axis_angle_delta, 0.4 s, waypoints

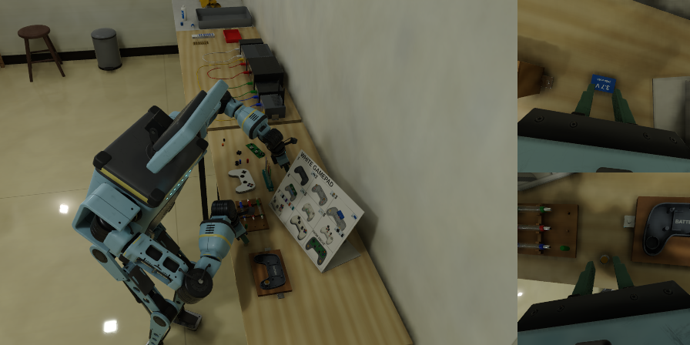R 363 110 51, 25 30 -92, 77 -64 0, 33. L 387 579 53, 33 21 -92, 56 -83 1, 33. Base. Camera 834 -958 1364, -28 72 -64, 93 38 2

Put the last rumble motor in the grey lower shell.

right position: 0.8 0.8 -2.7
left position: 0.0 0.0 0.0
base: 0.0 0.0 0.0
